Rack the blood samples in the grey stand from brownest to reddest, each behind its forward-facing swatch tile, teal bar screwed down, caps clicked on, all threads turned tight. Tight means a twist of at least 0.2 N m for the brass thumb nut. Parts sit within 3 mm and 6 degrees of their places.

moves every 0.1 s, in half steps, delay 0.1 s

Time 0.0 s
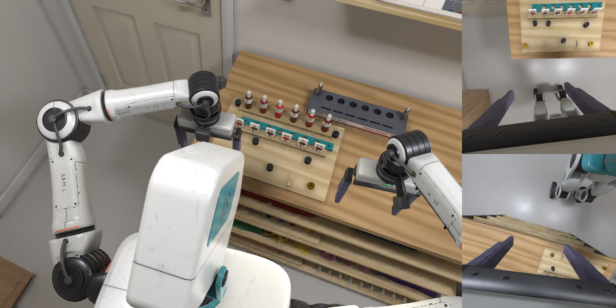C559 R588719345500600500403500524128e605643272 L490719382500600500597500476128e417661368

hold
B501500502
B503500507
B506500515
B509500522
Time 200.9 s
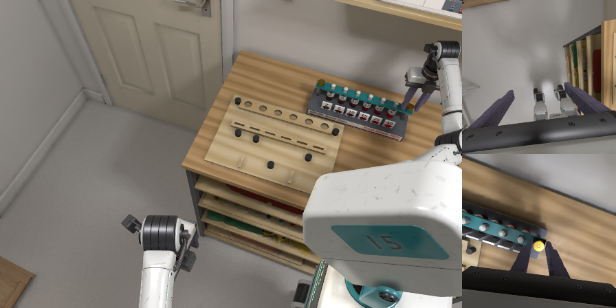C559 R663768458500600500600500491033e656717385 L475719304500600500538500593128e478662229

R500500500500394500500
R500500500501396502500e499504498
R502500499500396500500e498504501
R500500500500394500500e500500500
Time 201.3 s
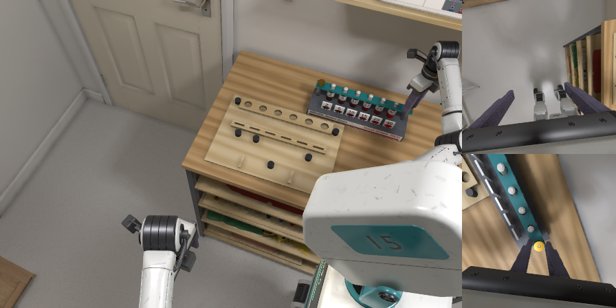C559 R663768458500600500569500573033e656718385 L475719304500600500538500593128e478662229

R500500500500394500500e498502501
R500500500500394500500
R500500500500394500500e499502503
R500500500500396500500
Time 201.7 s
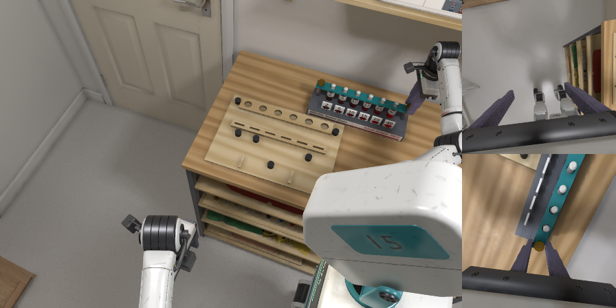C559 R663768458500600500494500600033e656718385 L475719304500600500538500593128e478661229

R498500501500396500500e499502503
R502500499500394500500e499502503
R500500500500394500500
R500500500500402500500e506486500
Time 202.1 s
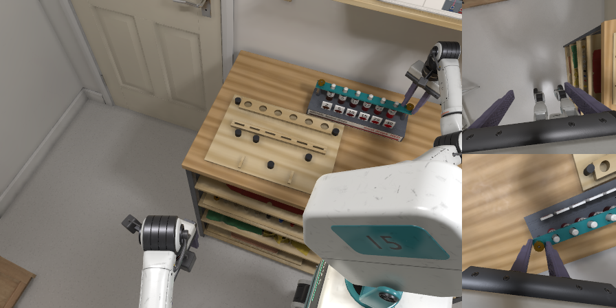C559 R663768458500600500431499572033e656718385 L475719304500600500538500593128e478662229

R500500500500440500500
R500500500500480500500
R500500500
hold
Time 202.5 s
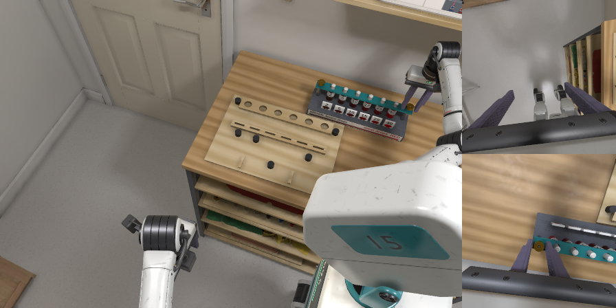C559 R663768458500600500405500533033e657716385 L475719304500600500538500593128e478662229

R500500500500500500487
R500500500500494500500
R498500501500498500500
R498500501500538500500
R500498500500584500500
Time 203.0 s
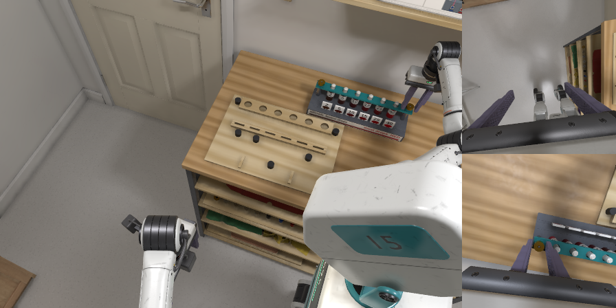C559 R663768458500600500405500531029e657716385 L475719304500600500538500593128e478662229

R500498500500604500500e489520506
R500498500500606500500
R500500500500608500495
R500500500500608500500e486518507
